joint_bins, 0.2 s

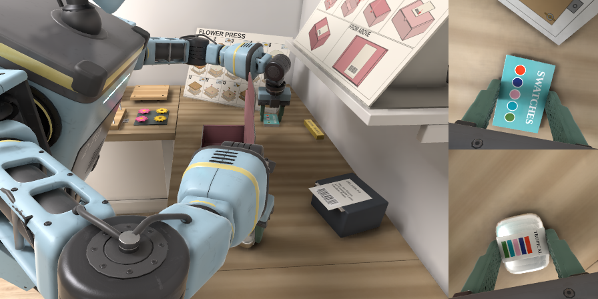R joints 118 45 -103 120 81 -67 11, 447 -142 20, 9 19 -98, 91 -42 0, 54. L joints 102 55 -78 83 70 -93 118, 563 432 16, 0 21 -98, 100 -1 0, 55. Torso joints 383. Base. Camera 406 -615 517, -1 85 -53, 100 3 2

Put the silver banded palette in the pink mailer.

136 121 133 134 132 120 157 118 128 128 128 128 128 128 128 121 128 128 128 128
